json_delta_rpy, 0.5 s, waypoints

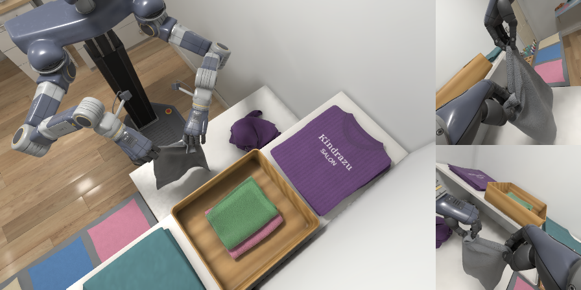R 573 -80 447, 6 24 -97, 96 25 12, 0, tips 17 44 122, 22 57 126, 4 55 124, -13 50 122, -28 53 109. L 584 59 362, 14 -19 -97, -61 76 -23, 1, tips 18 -42 123, 22 -61 126, 4 -56 125, -13 -53 120, -28 -53 109. Base. Camera 960 -88 1286, -30 21 -93, 58 81 0

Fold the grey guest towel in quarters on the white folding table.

{"right": {"position": {"x": -1.6, "y": -3.2, "z": 28.7}, "rotation": {"roll": -10.4, "pitch": -5.8, "yaw": -0.9}, "thumb": {"thumb_x": 0.7, "thumb_y": 14.1, "thumb_z": -5.9}, "index": {"index_x": -2.2, "index_y": -13.8, "index_z": -5.4}, "middle": {"middle_x": 0.3, "middle_y": -4.3, "middle_z": -2.0}, "ring": {"ring_x": 0.0, "ring_y": -0.1, "ring_z": 0.0}, "little": {"little_x": 0.0, "little_y": -1.0, "little_z": 0.0}}, "left": {"position": {"x": -1.7, "y": -14.6, "z": -13.9}, "rotation": {"roll": -0.3, "pitch": -0.5, "yaw": 2.8}, "grip": 0.00, "thumb": {"thumb_x": 0.1, "thumb_y": -17.2, "thumb_z": -7.0}, "index": {"index_x": -1.1, "index_y": 16.4, "index_z": -5.4}, "middle": {"middle_x": -0.2, "middle_y": 7.2, "middle_z": -2.6}, "ring": {"ring_x": 0.0, "ring_y": -0.4, "ring_z": 0.3}, "little": {"little_x": 0.0, "little_y": 1.0, "little_z": 0.0}}, "base": {"forward": 0.2, "left": 0.0, "turn_left": 0.0}}
